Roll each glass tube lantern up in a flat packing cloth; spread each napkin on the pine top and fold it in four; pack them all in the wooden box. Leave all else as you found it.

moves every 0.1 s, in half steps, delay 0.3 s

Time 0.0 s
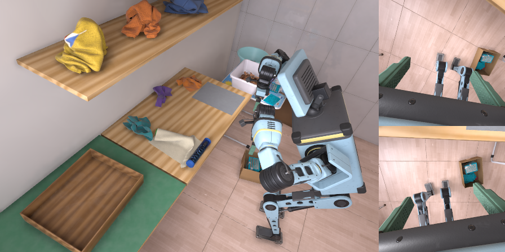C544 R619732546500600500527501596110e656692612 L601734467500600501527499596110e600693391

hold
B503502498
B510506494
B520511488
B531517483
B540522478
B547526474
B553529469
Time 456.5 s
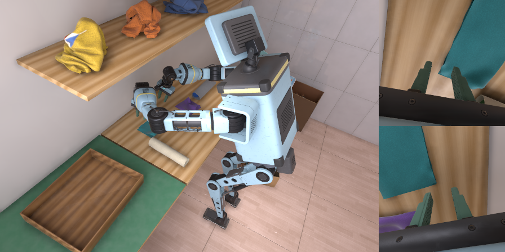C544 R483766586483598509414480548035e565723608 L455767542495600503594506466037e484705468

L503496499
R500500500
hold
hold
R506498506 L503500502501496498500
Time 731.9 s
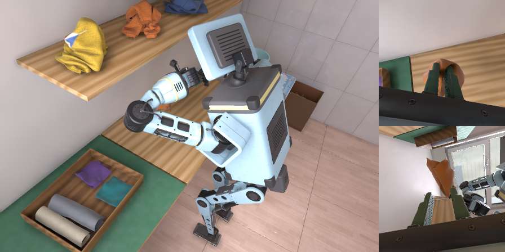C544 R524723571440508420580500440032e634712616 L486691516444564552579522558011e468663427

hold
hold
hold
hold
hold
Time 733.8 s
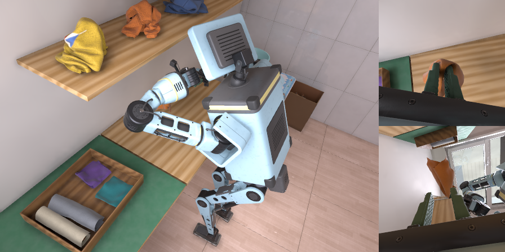C544 R524724571440509421580500439032e634712616 L485691516444564552578521558011e468663427

R482526468496516502500 L487510506510488492500
R481528465496520502500 L484510507510486492500
R479528464497520501500 L483510509511486493500
R477528465499518502500 L486510508512486491500
R474526466498518503503 L484510507511486490500
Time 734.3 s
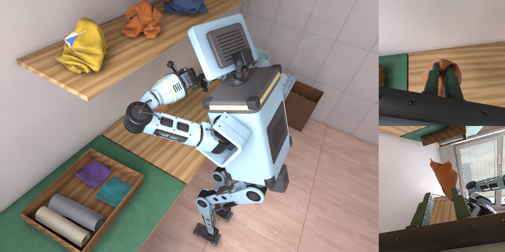C544 R520729565431506428573500431035e634717614 L483693517443564552574513566011e468666428

R470522468498518503500 L484510507510486492500
R469518470499516502500 L487510506509486493500
R466516470499514502500 L489510507509488493500
R464516471499512502500 L487508506509488493500
R463516473497512501500 L487508506509488493500
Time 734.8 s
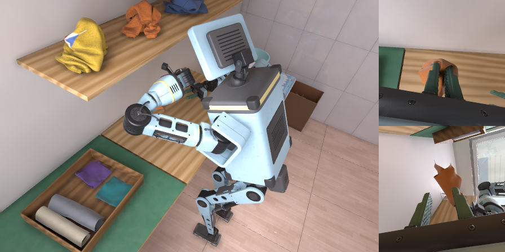C544 R513736556420503441559500420038e631726611 L479695519441564550565501576011e467670429

R463514473499514502500 L488510504509490493500
R465514472500512500500 L490510505509490493500
R466512475500512500503 L490506505509490493500
R470510480499510502500 L490506505508490495500e499502502
R478510482499508502500 L492506505506492494500
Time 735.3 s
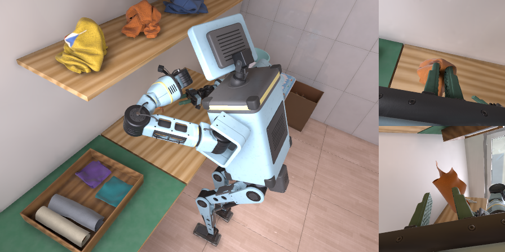C544 R502741547412501452548500412038e619735608 L475698521440564548555489583011e466673431

R484506488500506500500 L496504502
R490502494500504500500 L497502501503498499500
R495502497
hold
hold
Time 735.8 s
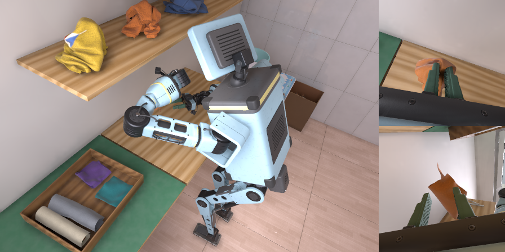C544 R496743542409500459541500409041e612740605 L473699522440564547549483585011e466674431

hold
hold
hold
hold
hold
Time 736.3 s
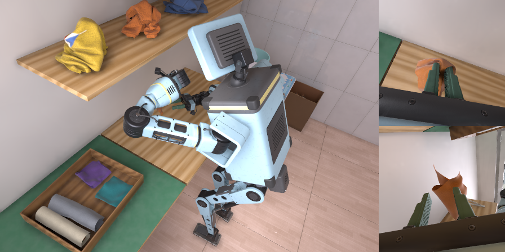C544 R496743542409500459541500409041e612740605 L473700522439563548548482586011e466675431

hold
hold
hold
hold
hold
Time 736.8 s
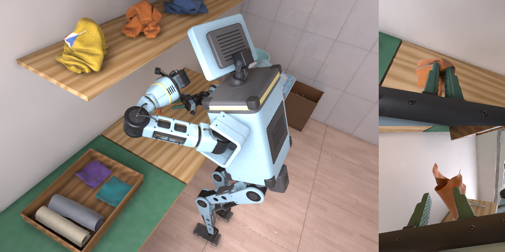C544 R496743542409500459541500409041e612740605 L473700522439563548548482586011e466674431

hold
hold
hold
hold
hold
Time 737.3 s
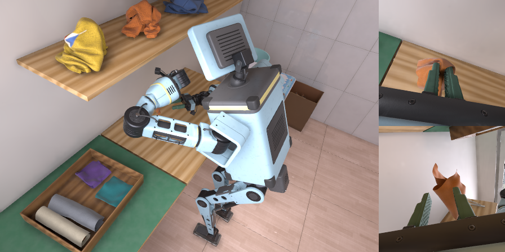C544 R496743542409500459541500409041e612740605 L473700522439563548548482586011e466674431

hold
hold
hold
hold
hold
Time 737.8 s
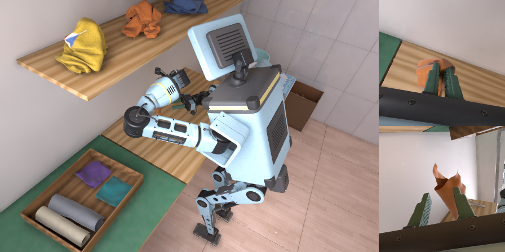C544 R496743542409500459541500409041e612740605 L473700522439563548548482586011e466674431

hold
hold
R499502497499496502500
R498504496499492502500
R494508494498488503500
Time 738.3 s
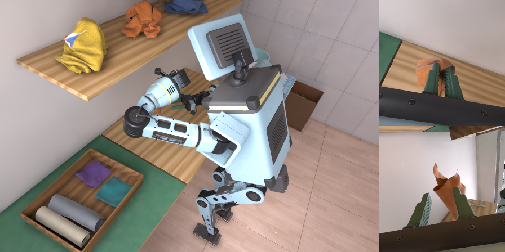C544 R496743542409500459541500409041e612740605 L473700522439563548548482586011e466674431

R491510492496484507504
R490514489495478509500
R489516487495474509500
R489514487493474508500
R488510486493476508500
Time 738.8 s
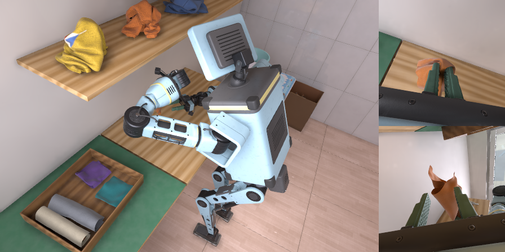C544 R494745540414495450550500414045e612744601 L473700522439563548548482586011e466674431

R486506485493478508500
R484504484495480509503e464508483
R484502484494480506500e461504488
R485500482495482504500
R486500485495486504500
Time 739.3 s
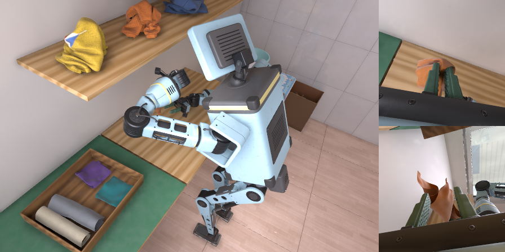C544 R491748536428486432569499427045e607753592 L473700522439563548548482586011e466674431

R488498486495488504500
R490498489498490503500
R494500494499494502500
R497502498
hold
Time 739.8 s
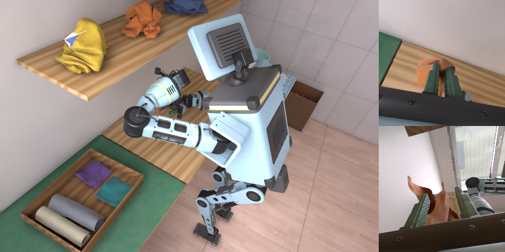C544 R487748532439480423579500438048e597754588 L473700522439563548548482586011e466674431

hold
R499498497
R496498495
R491496488
R489494484
R488494481
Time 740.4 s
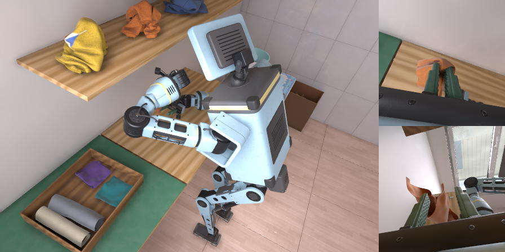C544 R486748531441479422580500440048e595754588 L473700522439563548548482586011e466674431

R488494481
R487494483
R485494482500500500496
R487496483
R489494484
